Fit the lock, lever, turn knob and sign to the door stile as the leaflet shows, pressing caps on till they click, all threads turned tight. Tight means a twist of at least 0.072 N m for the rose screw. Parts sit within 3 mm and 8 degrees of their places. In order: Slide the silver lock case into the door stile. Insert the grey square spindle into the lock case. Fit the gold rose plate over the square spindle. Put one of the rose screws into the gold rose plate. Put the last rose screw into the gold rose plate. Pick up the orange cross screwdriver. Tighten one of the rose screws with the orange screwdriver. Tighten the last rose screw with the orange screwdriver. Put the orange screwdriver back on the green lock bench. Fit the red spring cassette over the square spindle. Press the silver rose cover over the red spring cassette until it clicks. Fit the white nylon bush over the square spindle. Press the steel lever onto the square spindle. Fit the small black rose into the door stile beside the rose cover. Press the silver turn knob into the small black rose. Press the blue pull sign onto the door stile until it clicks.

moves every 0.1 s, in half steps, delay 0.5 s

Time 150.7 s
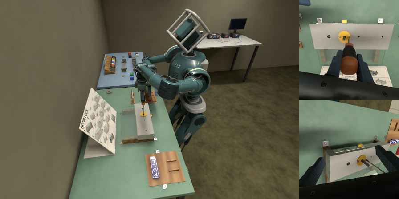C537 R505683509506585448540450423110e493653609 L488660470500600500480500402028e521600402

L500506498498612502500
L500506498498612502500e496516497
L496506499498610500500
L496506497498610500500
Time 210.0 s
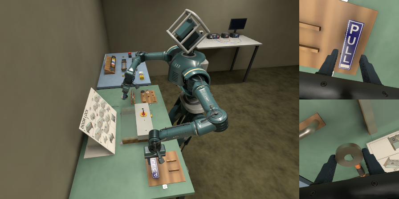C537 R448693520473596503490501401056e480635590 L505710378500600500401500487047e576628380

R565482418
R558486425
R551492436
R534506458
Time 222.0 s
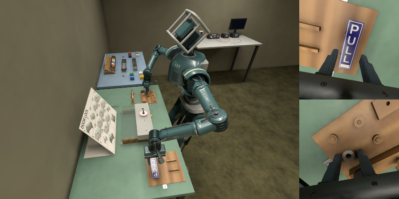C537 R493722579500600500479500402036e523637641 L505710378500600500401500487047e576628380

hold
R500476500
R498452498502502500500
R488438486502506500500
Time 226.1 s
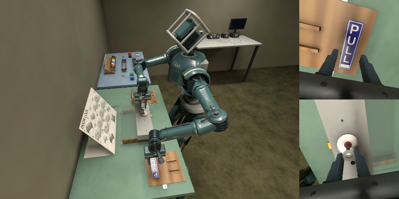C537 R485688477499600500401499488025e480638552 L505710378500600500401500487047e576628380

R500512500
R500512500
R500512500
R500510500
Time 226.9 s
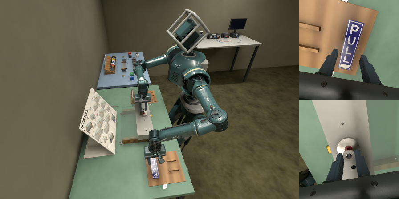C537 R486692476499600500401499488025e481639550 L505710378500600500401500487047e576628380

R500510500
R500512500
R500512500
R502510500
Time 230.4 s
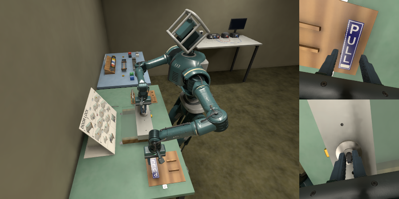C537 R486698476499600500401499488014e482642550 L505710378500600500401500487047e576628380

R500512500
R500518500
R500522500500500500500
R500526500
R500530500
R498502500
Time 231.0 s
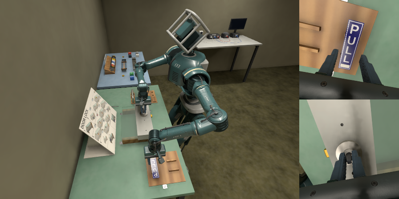C537 R486698476499600500401499488014e482642550 L505710379500600500401500487047e576628380

hold
hold
R502502500
hold
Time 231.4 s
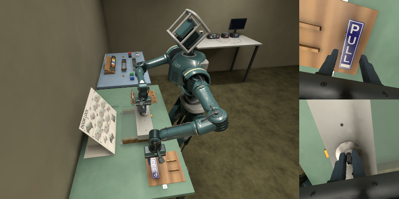C537 R486698476499600499401499488014e482643550 L506710379500600500401500487047e576628380

hold
R502478502
R502452502
R497424504
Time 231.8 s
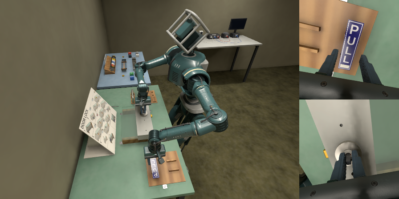C537 R485698476499600500401499488014e482643550 L505710378500600500401500487047e576628380

R494414511
R485428538
R475458569500500500522
R466490586
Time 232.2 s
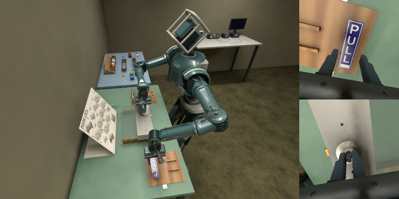C537 R486697476499600500401499488014e481642550 L505710378500600500401500487047e576628380

R464514590
R466528588502498498500
R466530588
R466530590
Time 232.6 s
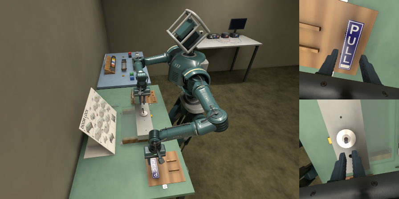C537 R484679482499600499401499488014e479633554 L505710378500600500401500487047e576628380

R464530590
R464530590
R466532588
R466532588
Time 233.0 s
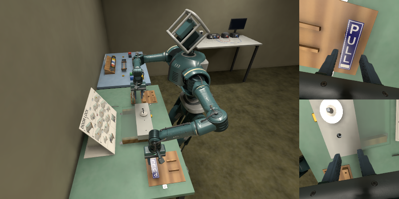C537 R477681499499600499401499488036e477635573 L505710378500600500401500487047e576628380

R466532586
R470534577
R476538559
R487538535
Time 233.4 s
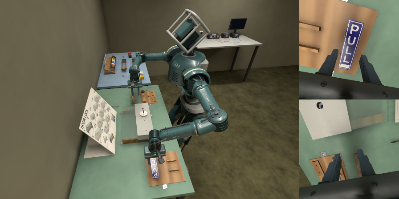C537 R470688519500600499401500487036e481637593 L505710378500600500401500487047e576628380

R494532511
R498520502
hold
hold
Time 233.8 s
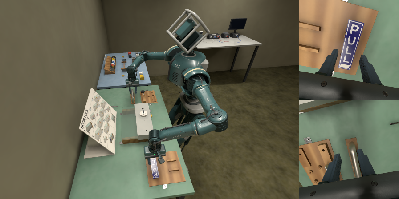C537 R463695538500600499401500487036e488639608 L505710379500600500401500487047e576628380

hold
R498512500
R496528499500502500500
R496544499
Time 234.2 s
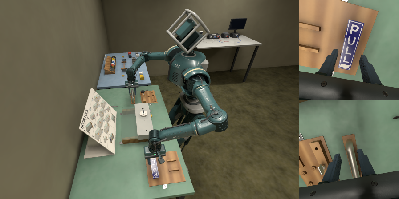C537 R461702542500600500401500487036e490642611 L505710378500600500401500487047e576628380

R498552500
R500552500
R500546498
R500534500
R500522500
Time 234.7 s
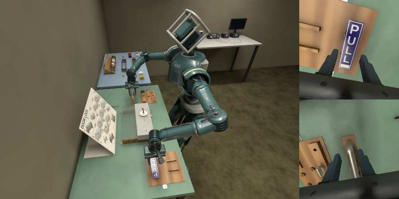C537 R461704542500600500401500488036e490643610 L505710378500600500401500487047e576628380

R500512500
hold
hold
R500498500500500500464
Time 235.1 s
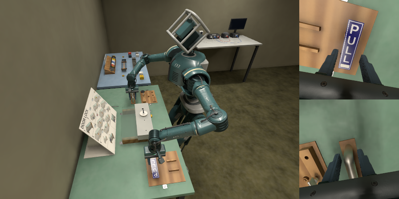C537 R461716542500600500401500488036e491648609 L505710378500600500401500487047e576628380

hold
hold
hold
hold
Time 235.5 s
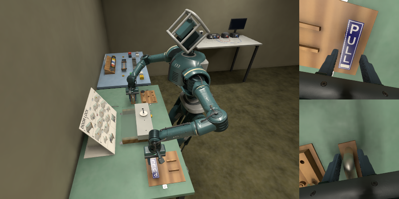C537 R461719543500600500401500488036e491649609 L505710378500600500401500487047e576628380

hold
hold
hold
R500476500
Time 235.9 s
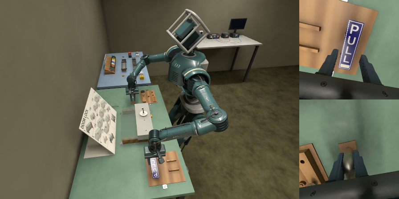C537 R461719543500600500401500488019e491649609 L505710378500600500401500487047e576628380

R500448498500498500500
R504424484500490500500
R512414467502478500500
R520426440502460500500
R527446419500444500500
R530460407500436500500
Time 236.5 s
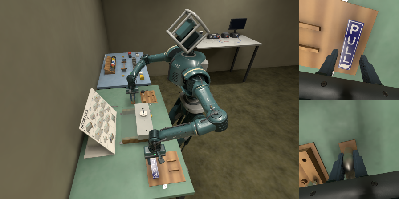C537 R461715542500600500401500488019e491648609 L505710378500600500401500487047e576628380

R533466403500434500500
R533470403502434500500
R533470403500436500500
R533470403500436502500
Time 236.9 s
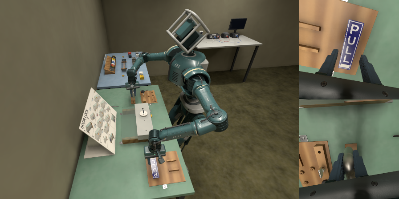C537 R464699532500600500406500466019e487642605 L505710378500600500401500487047e576628380

R533470401500434502500
R533470403500434502500
R531470405500436500500
R530476413500442500500
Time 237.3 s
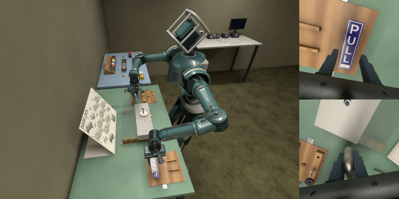C537 R470692511500600500434500425019e480639587 L505710378500600500401500487047e576628380

R526484427498450502500
R517500450498466502500
R507514475500482502500
R501514492500494500500
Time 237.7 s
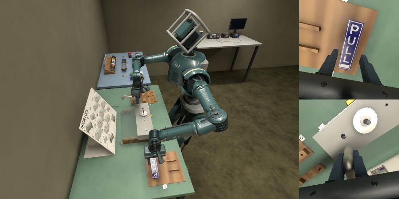C537 R477686490500600500478500402019e478635566 L505710378500600500401500487047e576628380

hold
R500500500
hold
hold
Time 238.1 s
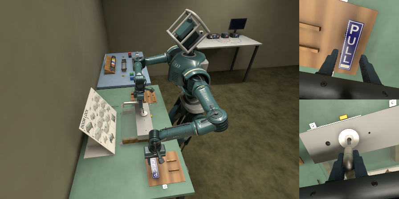C537 R482684476500600500510500401019e480632551 L505710378500600500401500487047e576628380

R504498501
R508500501
R508500501
R508502501
R508502501
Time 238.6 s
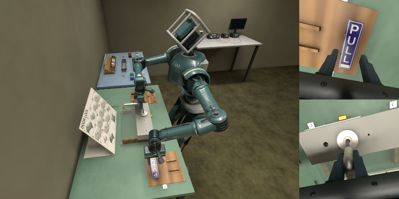C537 R482685475500600500512500401019e480633549 L505710378500600500401500487047e576628380

R506504501
R502506500
R500508500
R500508500
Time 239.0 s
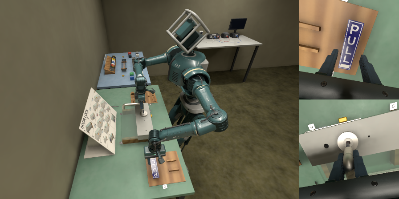C537 R483685475500600500512500401019e480633549 L505710378500600500401500487047e576628380

R500510500
R500510502
R500510502
R500510500
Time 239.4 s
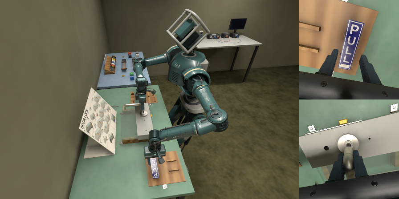C537 R485687475500600500512500401019e480634550 L505710378500600500401500487047e576628380

R500510500
R500510500
R500508500
R500508500
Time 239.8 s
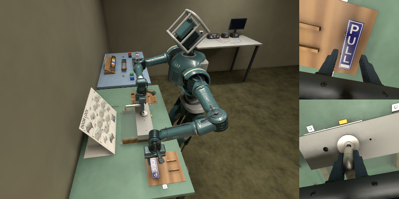C537 R484689476500600500512500401019e480635550 L505710378500600500401500487047e576628380

R500510500
R500510500
R500510500
R500510500
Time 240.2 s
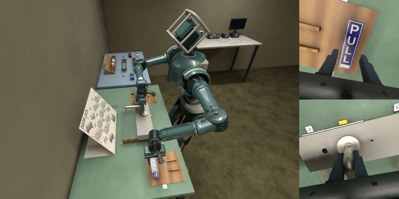C537 R484692476500600500512500401019e481636550 L505710378500600500401500487047e576628380

R500508500
R500500500
hold
hold
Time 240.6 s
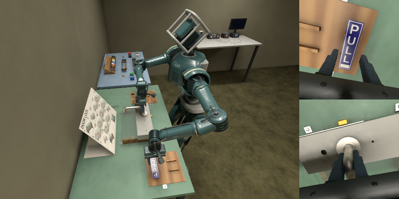C537 R484694476500600500512500401019e481637550 L505710378500600500401500487047e576628380

hold
hold
hold
hold
R500504500
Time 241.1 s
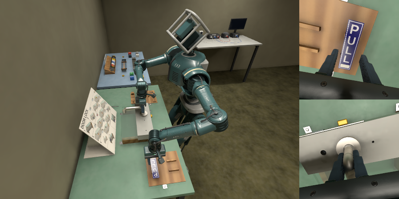C537 R484694476500600500512500401019e481638550 L505710378500600500401500487047e576628380

R500510500
R500514500
R500516500
R500520500
R500524500
R500528500
R500532500
R500536500
R498500500
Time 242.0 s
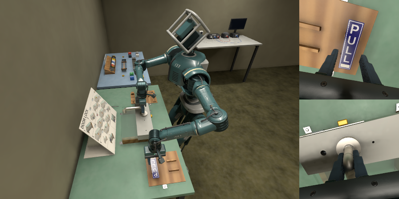C537 R485694476500600500512500401019e481638550 L506710379500600500401500487047e576628380

hold
hold
hold
hold
hold
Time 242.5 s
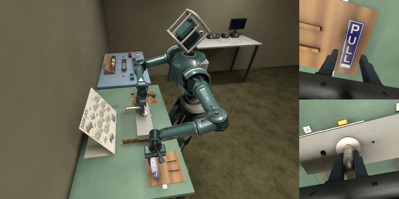C537 R484694476500600500512500401019e481638549 L506710379500600500401500487047e576628380

R500498500
hold
hold
R500498500500500498517
hold
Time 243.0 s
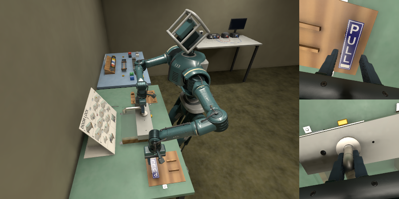C537 R484694476500600500512500401019e481638550 L505710378500600500401500487047e576628380

hold
hold
hold
hold
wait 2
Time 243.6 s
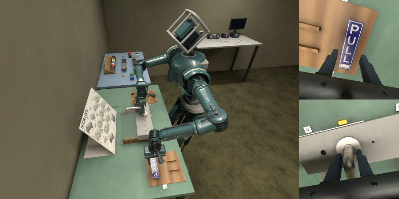C537 R484694476501600500512500401031e481638550 L505710378500600500401500487047e576628380

R500478500
R500450502
R499426504500502502500
R498414512500506500500
R499426538500518500500
R497454568500530500517
R496486588500538500500
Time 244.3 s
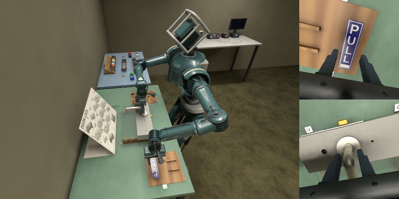C537 R484691476501600500512500401036e481637550 L505710378500600500401500487047e576628380

R495512596500542498500
R497526596500542498500
R498530595500542500500
R498532595502542500500
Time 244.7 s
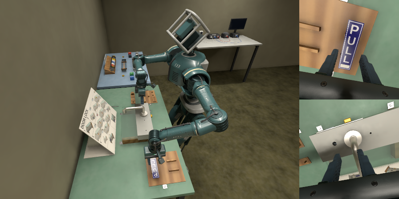C537 R484676479500600500505500400036e479628553 L505710378500600500401500487047e576628380

R495532596502542498500
R496530594500542498500
R498530595500542500500
R498530595502542500500
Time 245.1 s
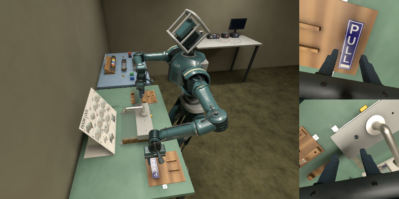C537 R484677502500600499471499404052e477630574 L505710378500600500401500487047e576628380

R496530594502542498500
R496530594500542498500
R496530594500542500500
R497530596500542500500
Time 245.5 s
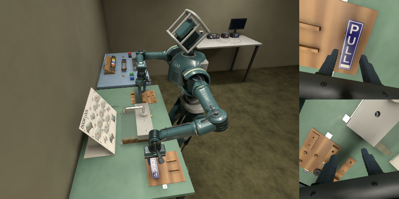C537 R483684523500600499442500418053e481634595 L505710378500600500401500487047e576628380

R498530595500542500500
R496530594502542500500
R496532590502542498500
R496534578500536500500
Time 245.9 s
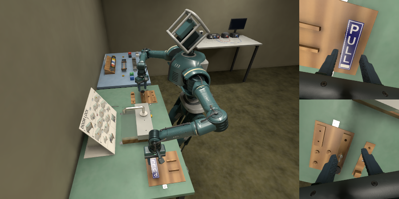C537 R483690541501600499422500438053e492636616 L505710378500600500401500487047e576628380

R498536564500528500500
R499536538500516500500
R498534512
R500520500
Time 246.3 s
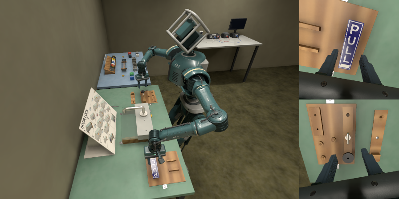C537 R483697565500600500405500470053e509636632 L505710378500600500401500487047e576628380

hold
R500500500
hold
R498502500
